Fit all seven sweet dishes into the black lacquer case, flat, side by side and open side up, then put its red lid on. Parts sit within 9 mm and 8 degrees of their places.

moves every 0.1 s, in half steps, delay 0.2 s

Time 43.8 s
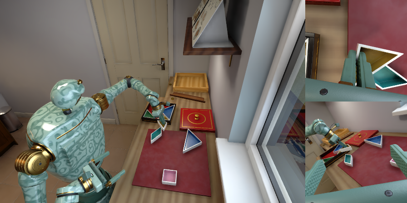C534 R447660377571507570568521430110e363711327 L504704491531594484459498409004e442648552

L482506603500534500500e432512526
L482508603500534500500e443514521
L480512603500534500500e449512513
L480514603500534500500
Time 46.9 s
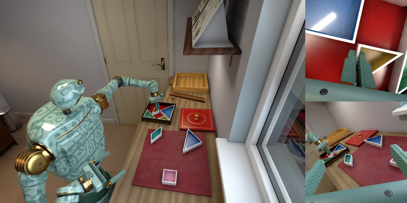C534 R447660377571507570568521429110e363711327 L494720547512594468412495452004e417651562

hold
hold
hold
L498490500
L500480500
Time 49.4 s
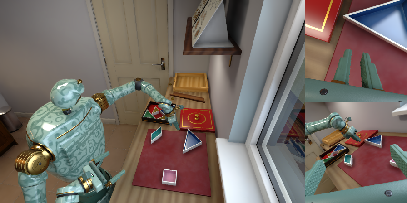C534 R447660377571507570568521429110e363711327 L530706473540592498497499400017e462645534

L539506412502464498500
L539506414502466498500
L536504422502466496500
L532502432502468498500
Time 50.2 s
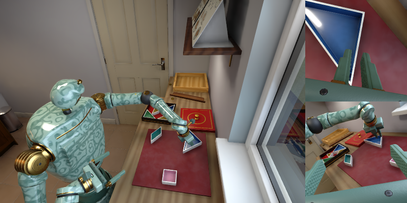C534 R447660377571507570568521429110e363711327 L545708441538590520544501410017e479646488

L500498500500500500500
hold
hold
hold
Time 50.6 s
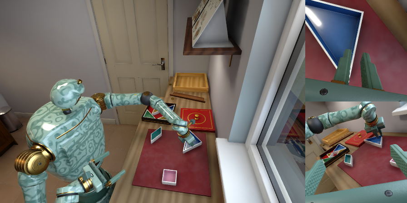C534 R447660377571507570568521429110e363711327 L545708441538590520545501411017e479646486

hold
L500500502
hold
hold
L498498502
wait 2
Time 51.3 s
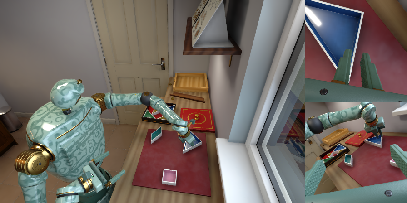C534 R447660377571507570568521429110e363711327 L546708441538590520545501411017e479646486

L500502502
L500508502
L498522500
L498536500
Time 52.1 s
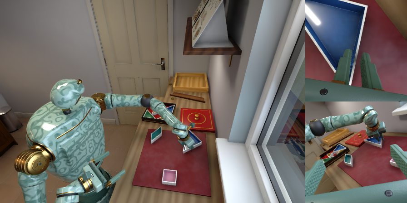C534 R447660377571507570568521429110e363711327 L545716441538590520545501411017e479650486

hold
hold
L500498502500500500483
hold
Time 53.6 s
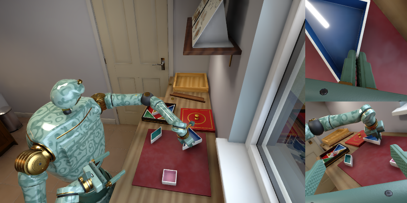C534 R447660377571507570568521430110e363711327 L544709444539590517540500408005e479646495

L459486592502532500500
L457496596502534500500
L457500596502534500500
L457500596502532500500
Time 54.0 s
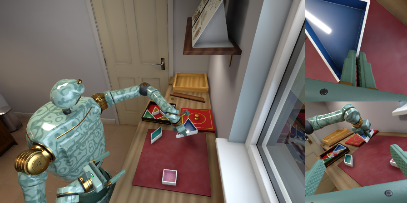C534 R447660377571507570568521430110e363711327 L537704460542590510521501402005e474643514

L455500596502532500500
L455498594502532500500
L457498594502532500500
L457498594502532500500
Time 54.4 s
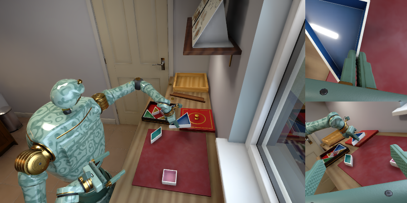C534 R447660377571507570568521430110e363711327 L528704480543590499496501400005e460645537

L455498594502532500500
L455498592502530500500
L457498592502530498500
L455500594502532498500e414520533
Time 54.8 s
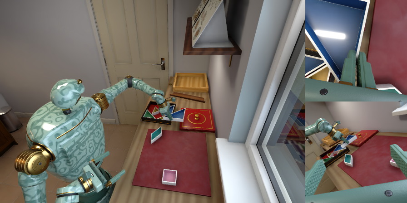C534 R447660377571507570568521430110e363711327 L518704500541591489471501404005e440647553

L455500594502532498500e418520528
L457502594502532500500e427516520
L455504594504532500500e437512513
L455510594504532498500e443512509
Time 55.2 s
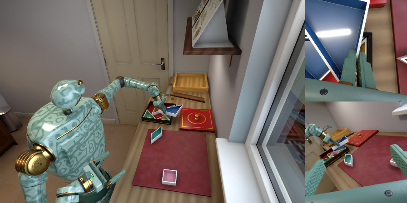C534 R447660377571507570568521430110e363712327 L508704521537591480450502414005e421651561

L455512592502534498500
L457512592502534498500
L457512594502532498500
L457510588502532498500
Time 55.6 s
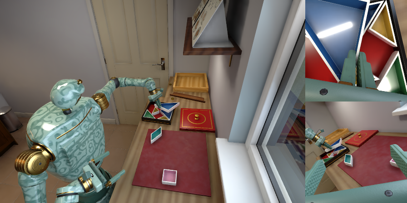C534 R447660377571507570568521429110e363711327 L499706541531591472430502429005e409653563

L462506576502530498500
L475502551502522498500
L487500527502512498500e500504500
L495500510502506498500
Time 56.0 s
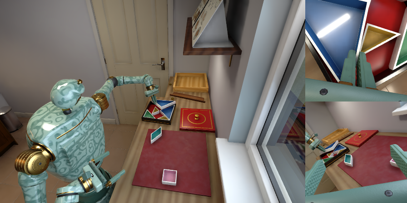C534 R447660377571507570568521429110e363711327 L489709560524591466415503447005e405652563

hold
hold
hold
hold
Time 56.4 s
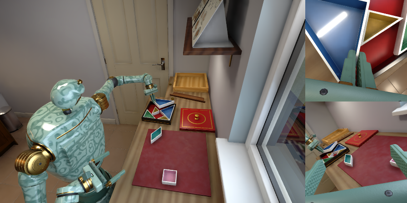C534 R447660377571507570568521429110e363711327 L488709563523591465412504452005e406652563

hold
L500498498
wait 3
L498498500
L498502500500500498500
L498510498
L498520498
L498528500
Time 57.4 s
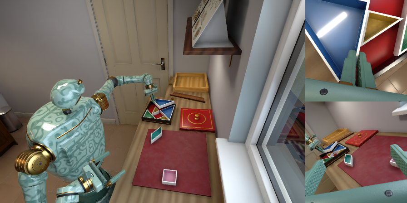C534 R447660377571507570568521429110e363711327 L488710563523591465412504453005e405652563

L498534500
L500530500
L500524500
L500514500
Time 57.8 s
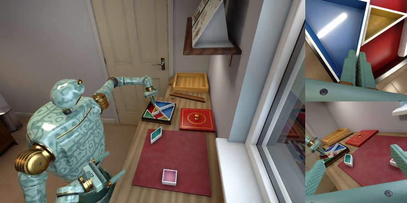C534 R447660377571507570568521429110e363711327 L487716563523591465412504453005e406653563

L498508500500500500510
hold
hold
hold
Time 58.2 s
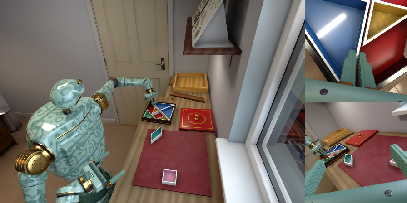C534 R447660377571507570568521429110e363711327 L488719563523591465412504453006e406654563

hold
hold
L500492500
L500480500
L500456494500498500500e492500502
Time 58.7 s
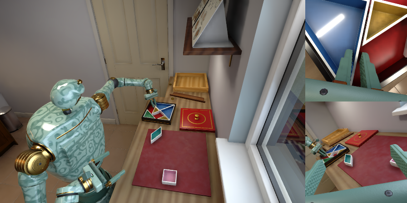C534 R447660377571507570568521429110e363711327 L487720563523591465412504453015e407654563

Re496496502 L501440480500496500500e484496501
L505442452500492500500
L508458426502488502517
L511476408502486502500
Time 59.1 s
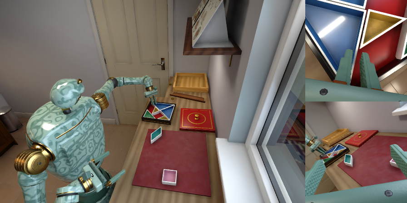C534 R447660377571507570568521429110e362711327 L488711561524591466413504451015e405653563

L511492398500484502500e500506500
L512500396498484502500e512510499
L512500394500484500500e520504499
L512500394500484502500e532502498
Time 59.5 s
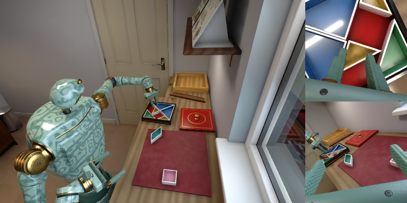C534 R447660377571507570568521429110e363711327 L490706539527592470419504441032e404653563

L512498394500486502500e546498496
L512500396500486502500e554496495
L512498396498484502500e563492489
L512498396498484502500
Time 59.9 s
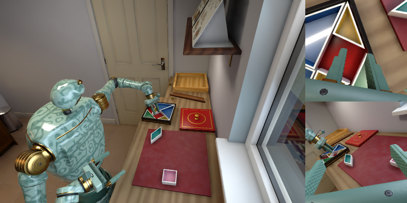C534 R447660377571507570568521429110e363712327 L493706519528592473425504434032e410653563

L512498394500484502500
L512498394500484500500
L512500396500484500500
L512500396498484502500
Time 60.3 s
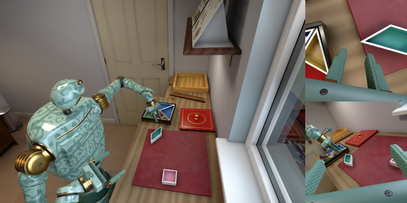C534 R447660377571507570568521429110e363712327 L496706494531592477435503424032e431650557

L512498396498484502500e597478439
L512498396500484502500
L512498396500484502500
L510500394500484502500
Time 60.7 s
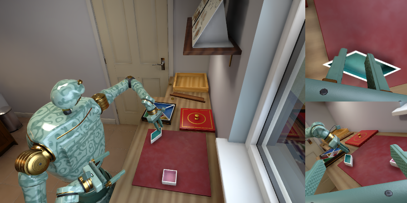C534 R447660377571507570568521429110e363712327 L498706474532593480443502418032e447647548

L510498396498486500500
L512498396498486500500
L512500396500484502500
L512500396500484502500
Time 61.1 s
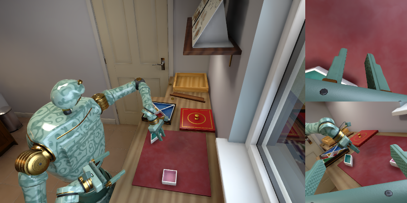C534 R447660377571507570568521429110e363712327 L501706451533593484453502412032e466643529

L510500394498486502500
L510502396498486502500
L512504396500486500500
L512506396500486500500
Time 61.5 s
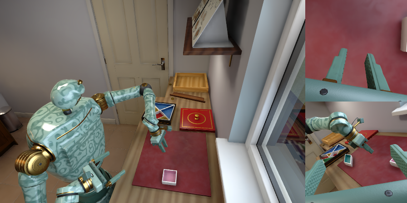C534 R447660377571507570568521429110e363712327 L504706428534593488463501407032e477643506

L510506396498484502500
L509504404498484502500
L510502418500486500500
L507500444500490500500
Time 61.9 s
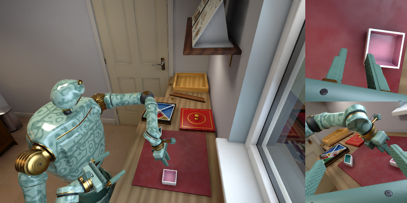C534 R447660377571507570568521429110e363712327 L506708405534594492474501403032e479645481

L504500470
L502500492498498498500
L502498500
hold
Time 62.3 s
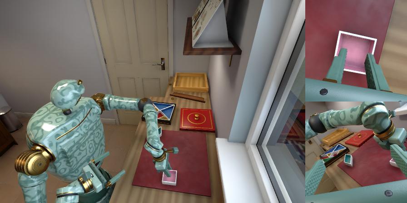C534 R447660377571507570568521429110e363712327 L508708392533594495482501402032e477646466

hold
hold
hold
hold
L500500502
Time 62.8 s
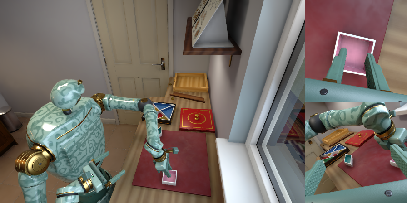C534 R447660377571507570568521429110e363712327 L508708392534594495482501402032e477646466

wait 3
L500502502
L502508502
L502522502
L500536502
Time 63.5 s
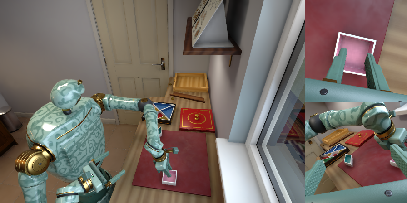C534 R447660377571507570568521429110e363712327 L508709392534594495482501402032e477646466

L498542500
L500540500
L500528500
L500514500500500500518
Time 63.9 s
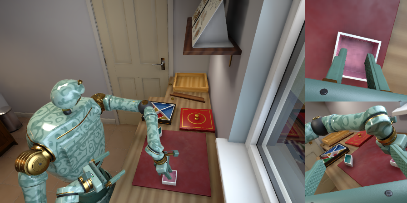C534 R447660377571507570568521429110e363712327 L508716392534594495482501402032e477650466

hold
hold
hold
hold
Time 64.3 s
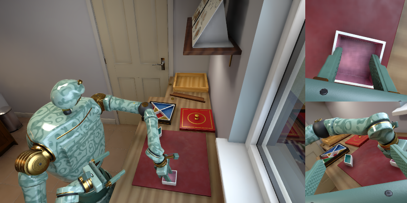C534 R447660377571507570568521429110e363712327 L508720392534594495482501402046e477653465

hold
L498492502
L498480504
L500456508
L497436520500496500500
L493434548500492500500
L492448576500488500500
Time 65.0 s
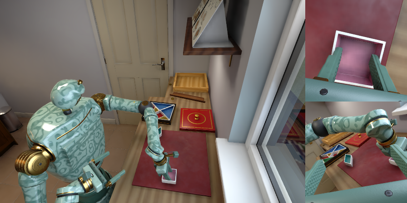C534 R447660377571507570568521429110e363712327 L508715393534594495482501402046e477650467

L491468596500486500500
L490488606502486500500
L490498608502486502500
L490500608500484502500
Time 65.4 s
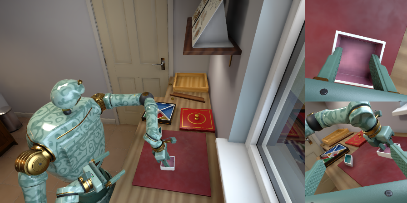C534 R447660377571507570568521430110e363712327 L507704407535594497490500400046e479642481

L490500608500484500500
L490500608502486500500
L488502608502486502500e471492591
L488502608502484502500
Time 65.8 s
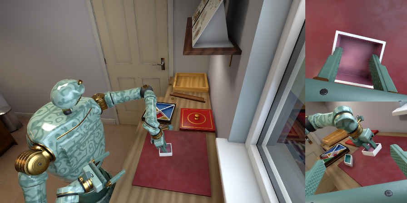C534 R447660377571507570568521430110e363712327 L505704430535594500501500400046e478641502

L488500608502484500500
L490502608502484500500
L490500606500486500500
L490500608500486500500
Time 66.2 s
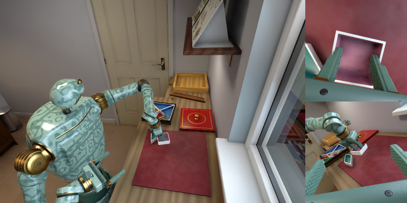C534 R447660377571507570568521430110e362711327 L503704453534594505512501401046e470641521

L488500608502486500500
L488502606502484502500
L490504606500484502500
L490506606500486500500
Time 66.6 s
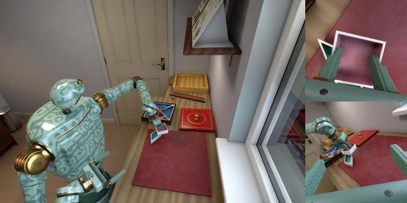C534 R447660377571507570568521430110e362711327 L501704476534594508522500402046e457643540

L488508606502486500500
L488512604502486500500
L490512604500484500500
L490512604500484500500e424522528
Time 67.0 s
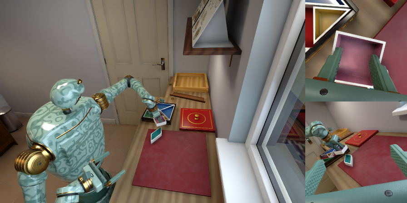C534 R447660377571507570568521430110e362711327 L498705499532594511532501405046e440647553

L491510598502486500500e433524522
L491508586502488500500
L493502556500490500500
L496500530500494500500
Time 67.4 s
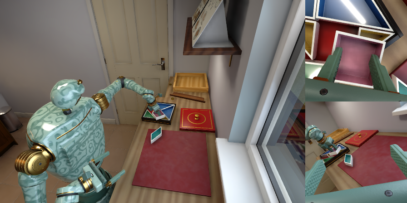C534 R447660377571507570568521430110e363712327 L496708522530594515543501410046e424652560

L499498512
hold
hold
hold
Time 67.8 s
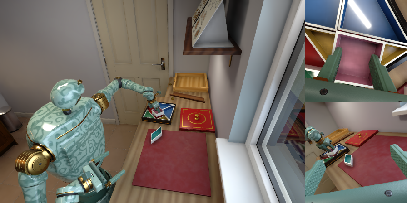C534 R447660377571507570568521429110e363712327 L495709530529594516547501412046e419653561

hold
hold
L498500498
hold
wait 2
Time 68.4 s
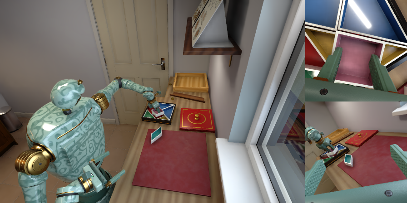C534 R447660377571507570568521429110e363712327 L495709530529594516547501412046e419653561

L500500500
L502502500500498498500
L502510500
L500518500
L500528500
L500534500
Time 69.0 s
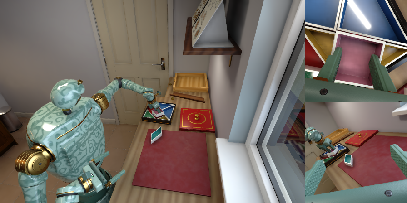C534 R447660377571507570568521429110e363712327 L496710530530594517548501412046e419653561

L500532500
L498526500
L498516498
L500506498
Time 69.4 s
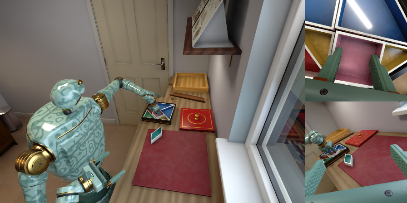C534 R447660377571507570568521429110e363712327 L496718530530594517548501412046e420653561

L500500500
hold
L500500500500500500490
L500500500
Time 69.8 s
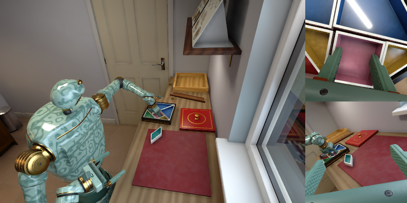C534 R447660377571507570568521429110e363712327 L496719529530594517547501412046e421653561

hold
hold
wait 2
L498490500
L498480500
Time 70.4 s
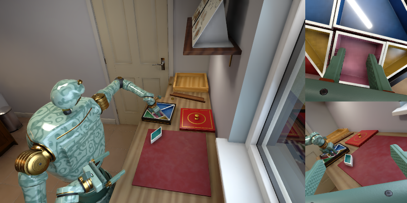C534 R447660377571507570568521429110e363712327 L496720530530594517547501412036e421653561

L498458492500498500500
L497442482498496502500
L494444456498494502500
L492458431500490504473
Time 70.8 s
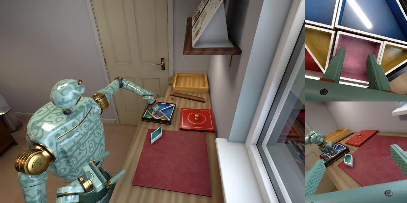C534 R447660377571507570568521429110e363712327 L496715529530594517548501412036e420652561

L493480413500486504500
L491496403498486504500
L489504401498488504500
L489508401498488504500e587478455
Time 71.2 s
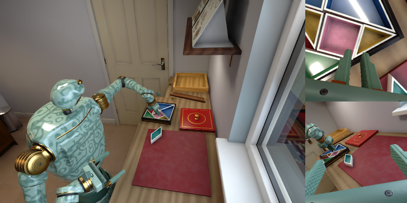C534 R447660377571507570568521429110e363712327 L494706515527595518554501416008e430650558

L491508401496486504500
L491506403496486504500
L489508409496488504500
L492506421496490504500
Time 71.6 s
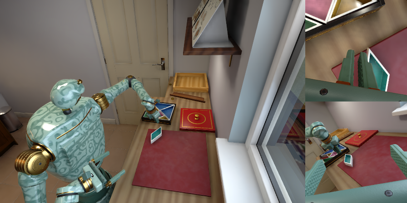C534 R447660377571507570568521429110e363711327 L493707494523595519563501422009e448645548

L493504446498492502500
L496502472498494502500
L499498490
L500498498
